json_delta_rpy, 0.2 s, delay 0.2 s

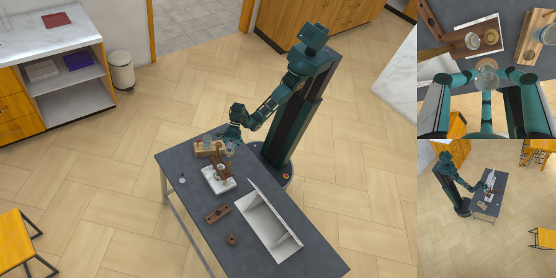R 547 30 263, 4 9 -100, -79 -61 -9, 40, tips 0 -28 152, 26 15 152, -24 14 152. Base. Camera 1361 672 1640, -43 -44 -79, -79 61 9

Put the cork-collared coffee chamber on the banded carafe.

{"arm": {"position": {"x": 28.8, "y": 7.5, "z": 3.5}, "rotation": {"roll": -2.7, "pitch": 0.9, "yaw": 5.4}, "grip": 0.17, "middle": {"middle_x": 0.1, "middle_y": 0.9, "middle_z": 0.0}}}
